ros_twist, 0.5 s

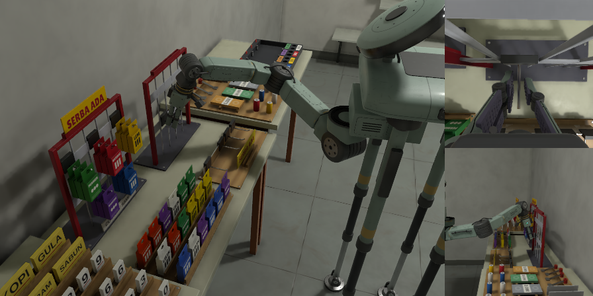R 839 -47 918, 33 -4 -94, -11 -99 0, 18. Base. Camera 369 1159 1729, 18 -79 -59, -97 -23 0

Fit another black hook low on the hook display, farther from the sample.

twist: {linear: {x: -0.165, y: -0.025, z: 0.046}, angular: {x: 0.00, y: 0.00, z: 0.00}}
gripper: {position: 0.018}
cmd_vel: {linear: {x: 0.000, y: 0.000}, angular: {z: 0.000}}
